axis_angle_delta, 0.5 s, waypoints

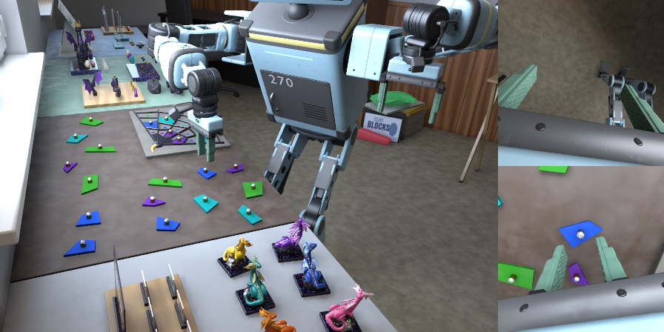R 535 -50 864, -1 0 -100, -35 -94 0, 40. L 368 429 1050, 0 0 -100, 0 -100 0, 110. Base. Camera 1369 626 1388, -75 -48 -46, -55 84 3

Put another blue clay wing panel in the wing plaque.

right position: 0.0 0.0 -3.9; rotation: 0.17 -0.99 0.00 0.2
left position: 0.0 0.0 0.0
